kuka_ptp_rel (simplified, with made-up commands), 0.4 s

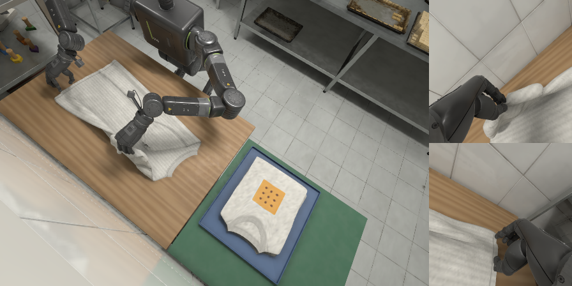R joints -44 136 45 118 57 -64 103, 542 -236 64, 12 -4 -99, 94 -32 13, 40, tips 10 18 120, 27 73 130, 1 73 127, -13 71 122, -28 75 110. L joints 98 56 -78 103 60 -61 42, 612 236 127, 22 -4 -97, -96 19 -23, 0, tips 16 -38 125, 23 -51 126, 6 -50 125, -13 -47 122, -28 -49 110. Torso joints 187. Base. Camera 751 639 945, -40 -14 -91, -55 82 11

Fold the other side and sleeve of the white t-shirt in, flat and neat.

R: PTP_REL {A1 -2.64, A2 5.64, A3 1.62, A4 -7.59, A5 6.95, A6 -3.25, A7 2.93}
R: GRIP(45.4)
R: SET_thumb({thumb_x 2.5, thumb_y 0.9, thumb_z 2.0})
R: SET_index({index_x -3.0, index_y 0.7, index_z -1.4})
R: SET_middle({middle_x 2.6, middle_y 1.3, middle_z -1.5})
R: SET_ring({ring_x 0.9, ring_y 3.8, ring_z -0.8})
R: SET_little({little_x 0.0, little_y 1.1, little_z -0.3})
L: PTP_REL {A1 0.06, A2 -0.06, A3 0.03, A4 -0.05, A5 0.04, A6 -0.06, A7 -0.02}
